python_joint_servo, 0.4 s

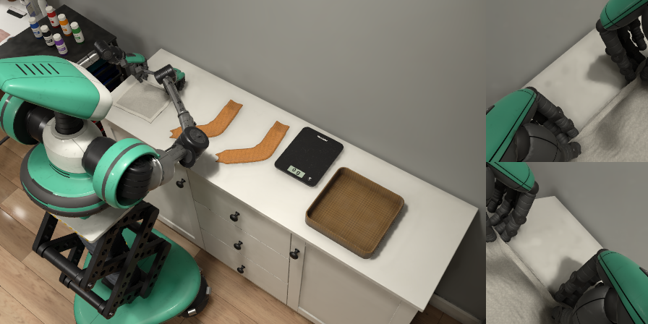R joints 65 1 -68 68 35 -61 41, 566 155 817, -6 13 -99, 91 42 0, 4, tips 16 32 125, 22 51 126, 4 53 126, -12 47 122, -28 49 109. L joints 27 47 -17 98 54 -65 8, 551 288 817, -4 -14 -99, -98 20 1, 2, tips 16 -35 125, 21 -54 126, 4 -51 126, -12 -47 122, -27 -49 110. Torso joints 229. Base. Camera -383 -978 2328, 45 37 -82, 59 -81 -5
right.servo_j([1.141, 0.009, -1.183, 1.188, 0.617, -1.065, 0.709])
right.gripper.move(0.004)
right.move_thumb(0.016, 0.032, 0.125)
right.move_index(0.022, 0.051, 0.126)
right.move_middle(0.004, 0.053, 0.126)
right.move_ring(-0.012, 0.047, 0.122)
right.move_little(-0.028, 0.049, 0.109)
left.servo_j([0.470, 0.818, -0.290, 1.715, 0.938, -1.128, 0.146])
left.gripper.move(0.002)
left.move_thumb(0.016, -0.035, 0.125)
left.move_index(0.021, -0.054, 0.126)
left.move_middle(0.004, -0.051, 0.126)
left.move_ring(-0.012, -0.047, 0.122)
left.move_little(-0.027, -0.049, 0.110)
torso.move(0.229)
base.move(0.000, 0.000, 0.000)

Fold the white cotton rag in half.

right.servo_j([1.093, 0.138, -1.184, 1.510, 0.453, -1.104, 0.853])
right.gripper.move(0.000)
right.move_thumb(0.016, 0.047, 0.122)
right.move_index(0.021, 0.043, 0.124)
right.move_middle(0.004, 0.048, 0.124)
left.servo_j([0.239, 0.922, -0.111, 1.953, 0.951, -0.997, 0.213])
left.gripper.move(0.000)
left.move_thumb(0.016, -0.054, 0.120)
left.move_index(0.020, -0.043, 0.123)
left.move_middle(0.004, -0.049, 0.124)
